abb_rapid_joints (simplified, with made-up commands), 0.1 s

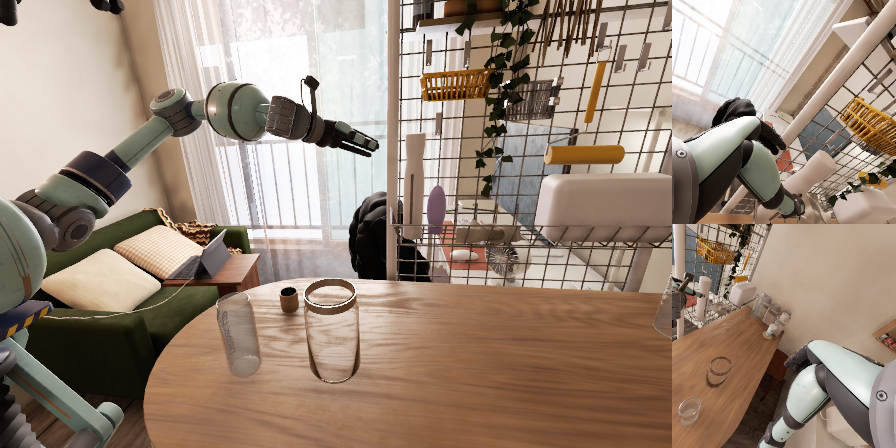R joints 157 2 -91 65 -64 102 -115, 378 69 596, 0 0 -100, 100 0 0, 96, tips 15 -12 123, 21 106 124, 4 106 125, -13 107 122. L joints -26 127 29 98 52 -67 167, 651 506 410, 91 5 -40, 9 -99 7, 73, tips 15 -3 125, 21 -91 126, 4 -91 125, -12 -91 121. Torso joints 383. Camera 692 -226 485, -17 92 -34, 98 16 -6
T_ROB_R: MoveAbsJ [156.6,2.1,-91.2,64.8,-63.6,101.9,-114.8], v10, fine, tool0;
T_ROB_R: g_MoveTo 96.0;
T_ROB_R: Set_thumb [14.9,-12.0,123.1];
T_ROB_R: Set_index [21.1,105.6,124.2];
T_ROB_R: Set_middle [3.9,106.3,125.3];
T_ROB_R: Set_ring [-12.6,106.7,121.6];
T_ROB_L: MoveAbsJ [-26.2,127.0,29.3,98.0,52.3,-66.5,166.9], v10, fine, tool0;
T_ROB_L: g_MoveTo 73.0;
T_ROB_L: Set_thumb [15.1,-2.8,124.7];
T_ROB_L: Set_index [20.9,-90.6,125.7];
T_ROB_L: Set_middle [4.2,-91.0,125.4];
T_ROB_L: Set_ring [-12.1,-91.4,121.4];
Set_torso [382.9];

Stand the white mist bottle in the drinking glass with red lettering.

T_ROB_R: MoveAbsJ [156.6,2.3,-91.2,65.4,-63.5,101.8,-114.4], v30, fine, tool0;
T_ROB_L: MoveAbsJ [-30.2,127.7,32.2,96.5,51.2,-69.0,172.0], v200, fine, tool0;
T_ROB_L: g_MoveTo 74.7;
T_ROB_L: Set_thumb [15.1,-2.8,123.6];
T_ROB_L: Set_index [20.9,-89.6,125.7];
T_ROB_L: Set_middle [4.2,-90.5,125.4];
T_ROB_L: Set_ring [-12.2,-90.8,121.5];
Set_torso [384.6];
